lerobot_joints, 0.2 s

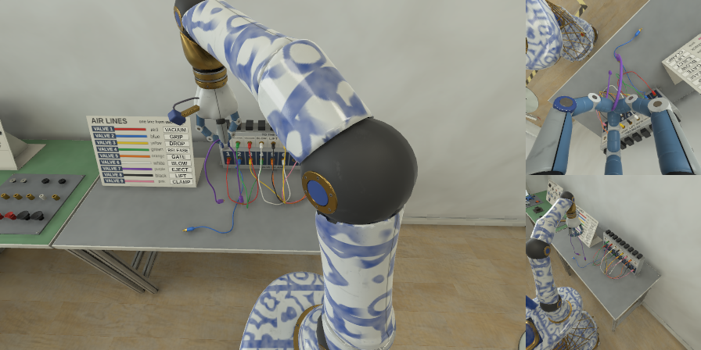R joints -36 14 -2 71 0 95 16, 420 247 1263, 1 0 -100, 95 31 1, 0, tips 0 -9 133, 5 5 133, -7 4 134. Torso joints 571. Base. Head 0 48. Camera 19 151 1594, 67 0 -74, 0 -100 0
{"j1.pos": -36.0, "j2.pos": 13.8, "j3.pos": -2.0, "j4.pos": 71.0, "j5.pos": 0.4, "j6.pos": 94.7, "j7.pos": 16.0, "grip.pos": 0, "thumb_x.pos": 0.0, "thumb_y.pos": -9.1, "thumb_z.pos": 132.6, "index_x.pos": 5.1, "index_y.pos": 4.9, "index_z.pos": 132.8, "middle_x.pos": -6.5, "middle_y.pos": 4.4, "middle_z.pos": 134.0, "t1.pos": 571.3, "forward.pos": 0.0, "left.pos": 0.0, "turn_left.pos": 0.0, "pan.pos": 0.0, "tilt.pos": 47.9}

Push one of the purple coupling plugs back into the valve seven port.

{"j1.pos": -31.8, "j2.pos": 9.4, "j3.pos": -2.9, "j4.pos": 76.3, "j5.pos": 0.3, "j6.pos": 93.9, "j7.pos": 4.9, "grip.pos": 0, "thumb_x.pos": 0.0, "thumb_y.pos": -1.2, "thumb_z.pos": 127.5, "index_x.pos": -4.1, "index_y.pos": -2.0, "index_z.pos": 124.7, "middle_x.pos": 4.2, "middle_y.pos": -2.5, "middle_z.pos": 124.5, "t1.pos": 571.3, "forward.pos": 0.1, "left.pos": 0.0, "turn_left.pos": 0.0, "pan.pos": 0.0, "tilt.pos": 47.9}
